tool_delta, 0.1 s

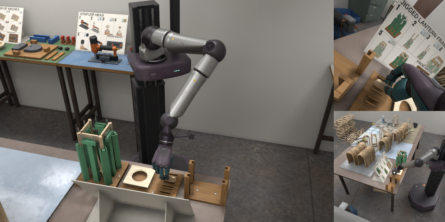R -26 1010 1028, 0 100 0, -28 0 -96, 3, tips 15 37 124, 24 55 125, 7 56 125, -10 40 63, -21 39 56. Base. Camera 1086, -1 55 83, 100 2 0

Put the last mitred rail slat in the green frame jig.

R486495427500500500497t501513496i499493497m499493497r500500498l500500498 B500500500
